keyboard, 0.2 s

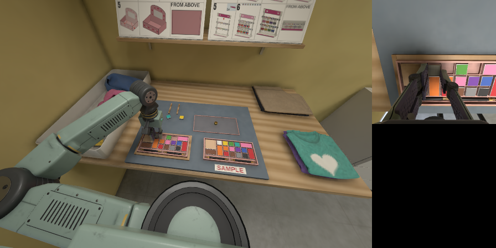R -143 496 350, 0 100 0, 99 0 -12, 23. Base. Camera 1344, 0 76 65, 100 0 0

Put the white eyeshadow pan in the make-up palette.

> d1 r1 s1 x23
